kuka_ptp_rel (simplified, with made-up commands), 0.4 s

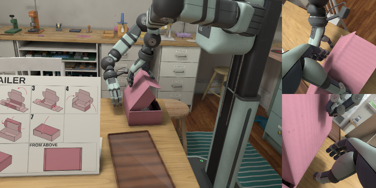R joints 80 2 19 46 -43 -42 -65, 486 17 785, -23 23 -95, -3 97 24, 53, tips 12 6 104, 18 72 105, 3 72 105, -11 72 102. L joints 99 19 70 118 63 17 -1, 387 17 893, -35 -8 -93, -93 18 34, 81, tips 14 13 102, 18 -88 105, 3 -90 106, -11 -90 102. Torso joints 765. Base. Camera 514 985 1271, -12 -90 -41, -99 10 6

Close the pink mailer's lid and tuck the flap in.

R: PTP_REL {A1 -0.04, A2 -0.04, A3 0.06, A4 -0.12, A5 0.06, A6 -0.08, A7 0.04}
R: GRIP(53.5)
L: PTP_REL {A1 -1.11, A2 -8.62, A3 -4.73, A4 5.30, A5 6.37, A6 15.29, A7 13.82}
L: SET_thumb({thumb_x -0.8, thumb_y -1.0, thumb_z 0.0})
